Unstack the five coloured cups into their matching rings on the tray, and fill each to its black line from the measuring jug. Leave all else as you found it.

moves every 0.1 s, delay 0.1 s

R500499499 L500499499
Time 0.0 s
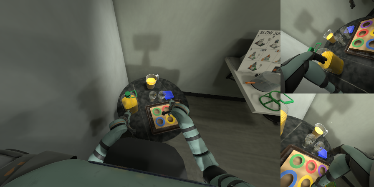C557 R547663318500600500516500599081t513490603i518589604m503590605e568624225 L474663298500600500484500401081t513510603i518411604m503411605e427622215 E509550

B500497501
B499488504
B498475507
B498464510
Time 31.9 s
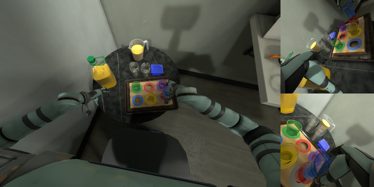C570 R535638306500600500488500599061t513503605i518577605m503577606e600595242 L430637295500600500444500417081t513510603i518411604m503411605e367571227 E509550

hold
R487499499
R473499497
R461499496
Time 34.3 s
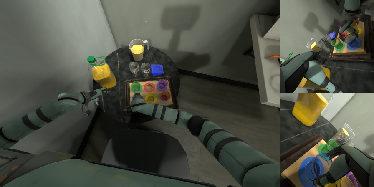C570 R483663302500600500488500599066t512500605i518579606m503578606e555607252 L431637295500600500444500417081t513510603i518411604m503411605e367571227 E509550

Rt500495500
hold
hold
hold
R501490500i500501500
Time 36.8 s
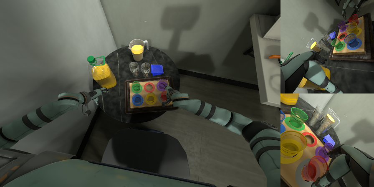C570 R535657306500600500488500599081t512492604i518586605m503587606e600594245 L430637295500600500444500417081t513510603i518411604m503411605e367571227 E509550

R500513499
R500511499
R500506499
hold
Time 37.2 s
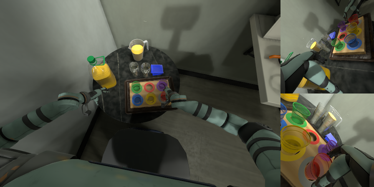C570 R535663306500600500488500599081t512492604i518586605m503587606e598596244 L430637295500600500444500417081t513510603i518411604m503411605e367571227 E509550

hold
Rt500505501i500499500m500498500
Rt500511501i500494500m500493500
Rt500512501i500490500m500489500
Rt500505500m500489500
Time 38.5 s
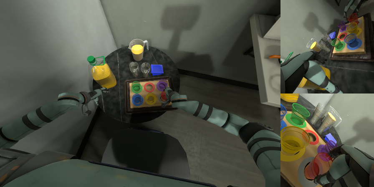C570 R535660306500600500488500599061t513504605i518578606m503577605e598596244 L430637295500600500444500417081t513510603i518411604m503411605e367571227 E509550

R500465500e509489506
R500461499e509489507
R500461499e508489507
R500469500e505491506
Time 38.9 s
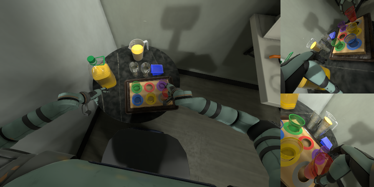C570 R535645306500600500488500599061t513503605i518576606m503576605e602592246 L430637295500600500444500417081t513510603i518411604m503411605e367571227 E509550

R500480499e503494504
R500490499e501497503
hold
hold
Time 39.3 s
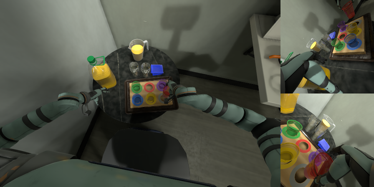C570 R535638306500600500488500599061t513503605i518576606m503576605e604589247 L430637295500600500444500417081t513510603i518411604m503411605e367571227 E509550

hold
R492498507
R481498516
R471499524
R465499530
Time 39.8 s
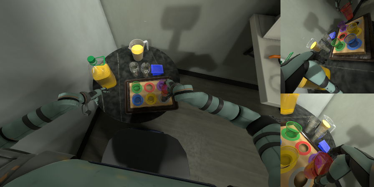C570 R531638310500600500488500599061t513503605i518576606m503576605e600591251 L430637296500600500444500417081t513510603i518411604m503411605e366571227 E509550

R461498532e460503531
R461499532e459499530
R466506528e462499523
R473516522e466501515
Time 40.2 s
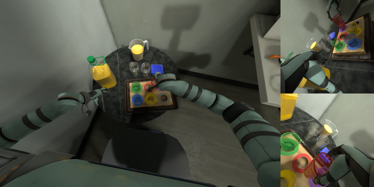C570 R514639324500600499488501599061t513503605i518576606m503576605e583592264 L430637295500600500444500417081t513510603i518411604m503411605e367571227 E509550

R485531513e476505505
R496541504e485508497
R501537499e490508495
R501527498e491506496
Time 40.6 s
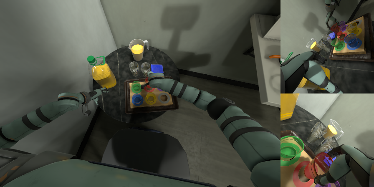C570 R507652330501600499488501599061t513503605i518576606m503576605e572594267 L431637295500600500444500417081t513510603i518411604m503411605e367571227 E509550

R501520499e492504497
R501515499t500507500i500495500m500497500e493503498
R501507499t500502500i500498500m500499500e496501499
R501501499t500499500i500501500m500501500e499500501
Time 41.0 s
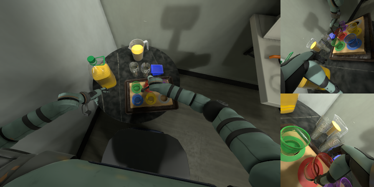C570 R507662330500600500488500599061t513503605i518576606m503576605e568596265 L430637295500600500444500417081t513510603i518411604m503411605e367571227 E509550

Rt500499500i500502500m500502500
Rt500499500i500502500m500502500
Rt500498500i500502500m500503500
Rt500494500i500506500m500506500
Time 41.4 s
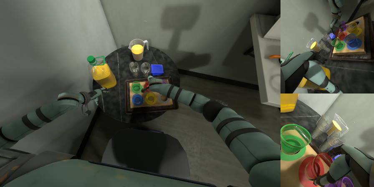C570 R507663330500600500488500599065t513501605i518579605m503578605e568596265 L430637295500600500444500417081t513510603i518411604m503411605e367571227 E509550

Rt500492500i500507500m500507500
Rt500494500i500505500
hold
hold
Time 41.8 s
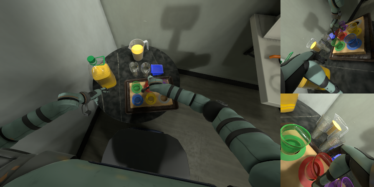C570 R507663330500600500488500599080t512493604i518586605m503585605e568596265 L430637295500600500444500417081t513510603i518411604m503411605e367571227 E509550

hold
R500489499 L508496501500497500500
R501478499t500503500i500499500m500498500 L517494503500493500500
R504467498500501500500t500504500i500497500m500496500 L527492506500490500500
R509460495500503500500i500497500 L534490509500487500500
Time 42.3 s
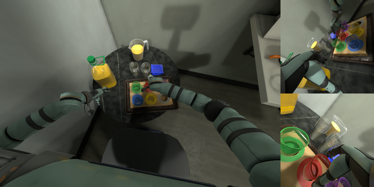C570 R507658330500600500488500599079t512494605i518585606m503585605e570596265 L434636296500600500448500414081t513510603i518411604m503411605e369576227 E509550

R521461490500508500500t500502500i500499500m500499500e522496495 L539489510501485500500
R531466485500513500500t500507501i500496501m500498500e525499489 L541489510501484501500
R536469483500515500500t500499500i500499500m501500500e525502485 L542488510500483501500
R538470482500516500500t500499500e523503483 L541488510500483500500
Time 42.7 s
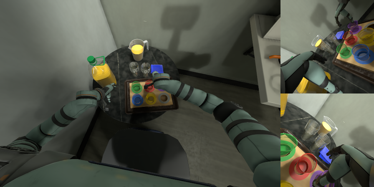C570 R515642326500600500499500600071t513498605i518582606m503582605e580594263 L450632301500600500469500405081t513510603i518411604m503411605e385597233 E509550

R538470482500516500500 L540488510500484500500
R538470482500515500500 L540488510500484501500
R538471482499515499500m499500500 L537490509500485501500
R538471482499515499500e514502484 L534491508500487500500
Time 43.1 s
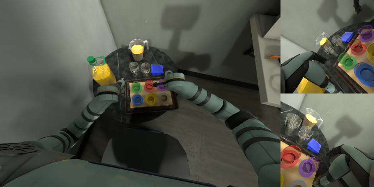C570 R532629319499600501522500597071t512498605i518581606m504582605e589596254 L468628306500600499494499400081t513510603i518411604m503411605e412613240 E509550

R535473483500514499500e512501486 L525492506500490500500e536504512
R531476485500513499500e507502487 L516494503501493500500e517499513
R523481489499510499500e503503491 L507497501e506499509
R514487493499507500500e501503495 Le500500504
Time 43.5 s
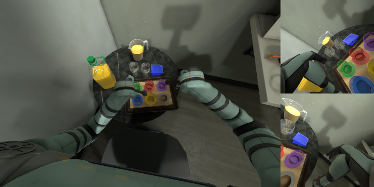C570 R555620312499600501542500591072t513498605i518581606m503582605e603599248 L488627309500600500510500401081t513510603i518411604m503411605e438618245 E509550

R507494496
R502497498500501499500
hold
hold
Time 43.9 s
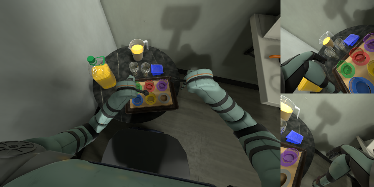C570 R551615310500600500547500588072t513498605i518581606m503582605e595598245 L480625309500600500510500401081t513510603i518411604m503411605e430615245 E509550

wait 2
L499498500
R498498500
L499499500
hold
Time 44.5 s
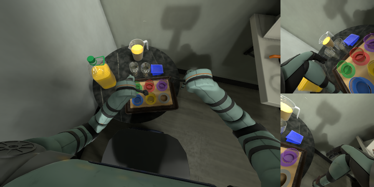C570 R551615310500600500547500588072t513498605i518581606m503582605e594598246 L480625309500600500510500401081t513510603i518411604m503411605e429615245 E509550

hold
hold
B500499502
B499497507
B498495514
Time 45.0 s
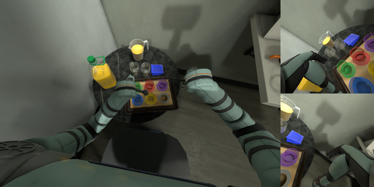C570 R551615310500600500547500588072t513498605i518581606m503582605e594598246 L479625309500600500511500401081t513510603i518411604m503411605e429615245 E509550

B497492522
B495489530
L500498499 B494487538
R500498498 B494485545
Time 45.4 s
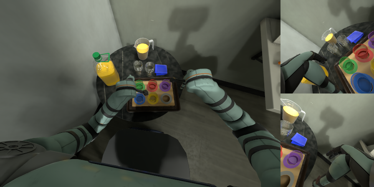C570 R553619308500600500546500589072t513498605i518581606m503582605e598601243 L482629306500600500512500401081t513510603i518411604m503411605e433619243 E509550

B493482551
B492480556
B492478561
B491476567
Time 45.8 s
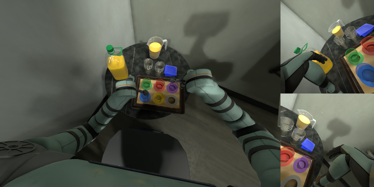C570 R552617311500600500545500589072t513498605i518581606m503582605e598600246 L481627308500600500513500401081t513510603i518411604m503411605e433617246 E509550

B491475571
B490473574
B490472577
B490472580
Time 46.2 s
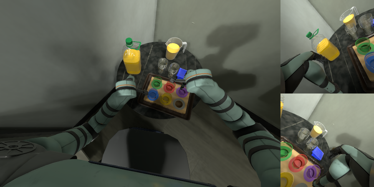C570 R551616310500600500545500589072t513498605i518581606m503582605e597599245 L480626307500600500513500401081t513510603i518411604m503411605e432617245 E509550

B490471581
B490471581
B490471581
B489471580
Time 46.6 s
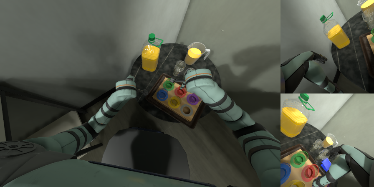C569 R550615311500600500545500589072t513498605i518581606m503582605e596598246 L479625308500600500513500401081t513510603i518411604m503411605e431616246 E509550

B489472579
B490473577
B491474573
B491475569
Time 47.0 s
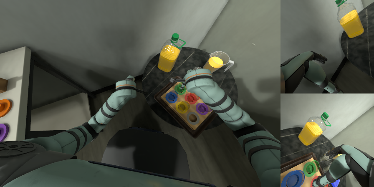C570 R552616307500600500544500590072t513498605i518581606m503582605e598599243 L481626304500600500514500401081t513510603i518411604m503411605e433617242 E509550

B491476565
B492478560
B493481554
B493483548
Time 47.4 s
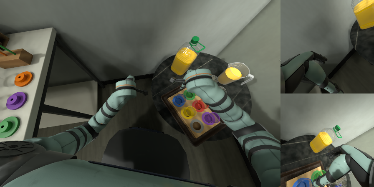C570 R553617308500600500545500589072t513498605i518581606m503582605e598600243 L482626305500600500513500401081t513510603i518411604m503411605e433617242 E509550

B494485542
B495488535
B496490528
B497493520
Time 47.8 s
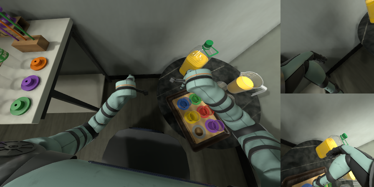C569 R553615309500600500547500588072t513498605i518581606m503582605e596598244 L482625308500600500510500401081t513510603i518411604m503411605e431615246 E509550

B499496512
hold
hold
hold
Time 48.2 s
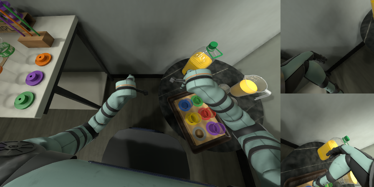C569 R554615309500600500548500588072t513498605i518581606m503582605e596598244 L482625309500600500509500400081t513510603i518411604m503411605e431615246 E509550

hold
R500499499 L500499499
R500505499e500507502 L500505499e500506502
R499515499499500500500e499520504 L499515499499500500500e502518502
R499523500e498531505 L499523500e499526507
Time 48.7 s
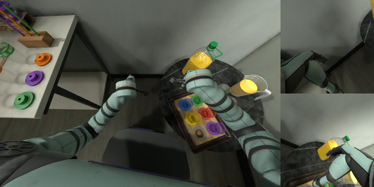C569 R554616308500600500548500588072t513498605i518581606m503582605e597599244 L483626308500600500509500400081t513510603i518411604m503411605e431616246 E509550

R500526501e498534504 L500526500e495528510
R500524500500500500500e498534504 L500524499500500500500e498528507
R499520498e496533505 L500520499e504529504
R499516498e494534506 L500517499e507529503
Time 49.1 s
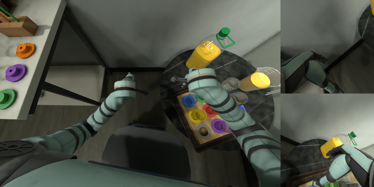C573 R551614302500600498546502589072t513498605i518581606m503582605e594599239 L479624300500600499511499401081t513510603i518411604m503411605e428614238 E509550

R500514499e491536507 L500514499e509530503
R500508500501500500500e480542506 L500508500501500500500e514530503
R499499500e478531504 L500500500e513520503
R499495499501500499500e489511503 L500496500501500500500e506506502
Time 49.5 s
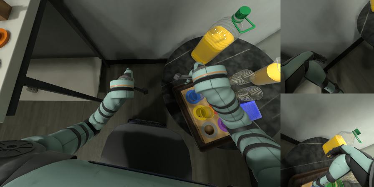C577 R551609295499600499547501588072t513498605i518582606m503582605e589604234 L480619293500600499511499401081t513510603i518411604m503411605e433615233 E509550

Re501497502
hold
hold
R509500502500504501500
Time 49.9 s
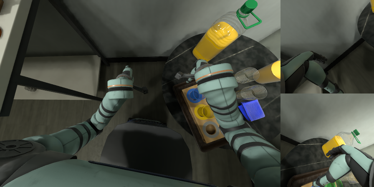C579 R550604290500600500547500588072t513498605i518582606m503582605e585604229 L479614289500600500511500401081t513510603i518411604m503411605e434613228 E509550

R519501504501508502500
R530501505501512503500
R538502507501515503500
R543502507501517504500e524489490
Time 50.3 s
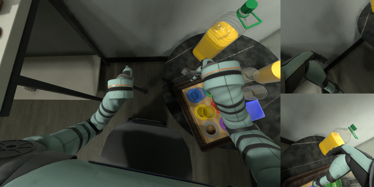C579 R558605292497600501556501583072t513498605i518582606m503582605e591602227 L479614289500600500511500401081t513510603i518411604m503411605e434613228 E509550

R545501505502518504500e523489489
R545500503502519504500e518491488
R545499502503519503500
R545499501503518503500 L499499499
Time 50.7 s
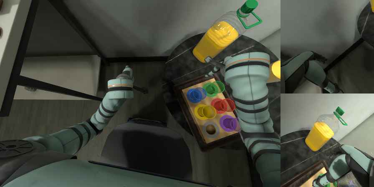C579 R578607294491599504576504564072t513498605i518582606m503582605e600597222 L479614289500600500511500401081t513510603i518411604m503411605e434613228 E509550

R546499500503518503500
R546498499503518502500
R546497498503518502500
R546497497504518502500e511493492
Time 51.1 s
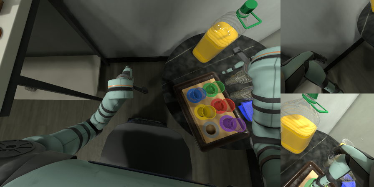C579 R598607295488599512591506541072t513498605i518582606m503582605e605595217 L479615289500600500511500401081t513510603i518411604m503411605e433613228 E509550

R545497496504518502500e510492493
R546497495504518502500e507494495
R546496494504518501500e506494496
R545496494504518501500e506494499
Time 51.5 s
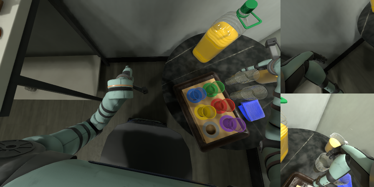C579 R619606294488597521598509515072t513498605i518582606m503582605e609592213 L479614289500600500511500401081t513510603i518411604m503411605e433613228 E509550

R545496494504518501500e506493500
R545497493504518500500e506493502
R545496493505519500500e507493504
R545496493505519500500
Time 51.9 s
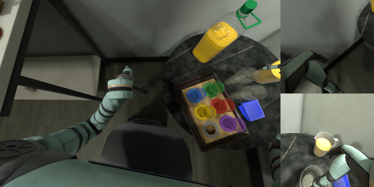C579 R640605292493595529599511488072t513498605i518582606m503582605e612589212 L479615289500600500511500401081t513510603i518411604m503411605e433613228 E509550

R545497494504518499500
R545496494504518499500
R544497494505518499500
R544498494505518498500
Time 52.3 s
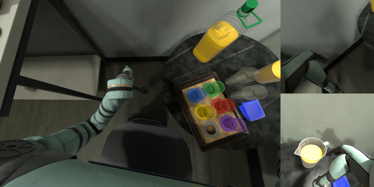C579 R661604289501593537591514462072t513498605i518582606m503582605e615585215 L479614288500600500511500401081t513510603i518411604m503411605e433613228 E509550

R544499495504518498500e509482515
R544498496504518498500
R543499496504518498500
R538504497504517497500
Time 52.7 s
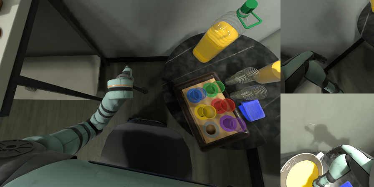C579 R681604287513590541578516440072t513498605i518582606m503582605e618577221 L479614289500600500511500401081t513510603i518411604m503411605e433613228 E509550

R530508497503514497500
R517512498502508498500
R506513499
R500508499
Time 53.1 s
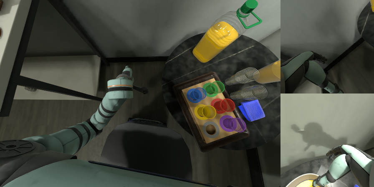C579 R695608286524588542565518426072t513498605i518582606m503582605e619571229 L479614289500600500511500401081t513510603i518411604m503411605e433613228 E509550

hold
hold
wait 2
R499498499
E492497
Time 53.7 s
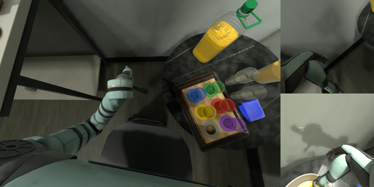C579 R696611286524588542565517426072t513498605i518582606m503582605e619571230 L479614289500600500511500401081t513510603i518411604m503411605e433613228 E509550

E468490
E435481
E405472
E390467
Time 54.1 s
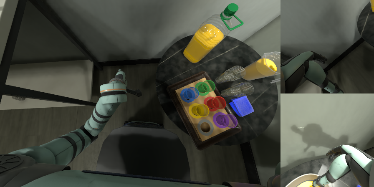C578 R692611298522588543569517430072t513498605i518582606m503582605e619571237 L475615287500600500517500402081t513510603i518411604m503411605e433614223 E502548

E393468
E416475
hold
hold
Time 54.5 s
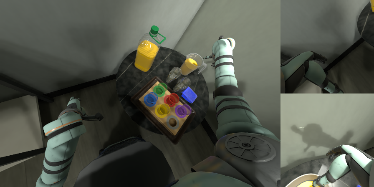C566 R649613368503588548591517463072t513498605i518582606m503582605e605573284 L454616273500600500554500416081t513510603i518411604m503411605e440615199 E476540

hold
hold
hold
hold
hold
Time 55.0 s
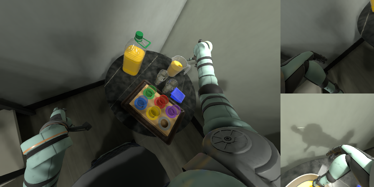C562 R635616384498588548595517473072t513498605i518582606m503582605e602576295 L452620267500600500564500423081t513510603i518411604m503411605e447618191 E472539

R499503499498499501500
R500508498496497501500
R500511498496498501500
R500512498
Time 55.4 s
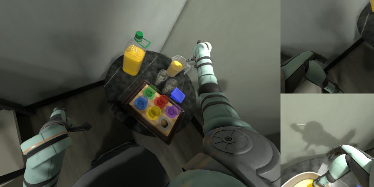C562 R635619384495589544595517475072t513498605i518582606m503582605e601576296 L452620267500600500564500423081t513510603i518411604m503411605e447618191 E471539

R499513498
R499514498500499500500
R499514498
R499513498
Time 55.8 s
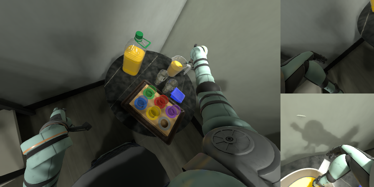C562 R635627384495590543595517476072t513498605i518582606m503582605e599576297 L452620267500600500564500423081t513510603i518411604m503411605e447618191 E471539

R499512498
R500509498
R500504498
hold
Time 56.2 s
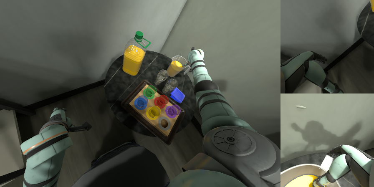C562 R636632384495590543595517476072t513498605i518582606m503582605e597576299 L452620267500600500564500423081t513510603i518411604m503411605e447618191 E471539

hold
Rt500502500i500498500m500497500
Rt500499500i500496500m500495500
hold
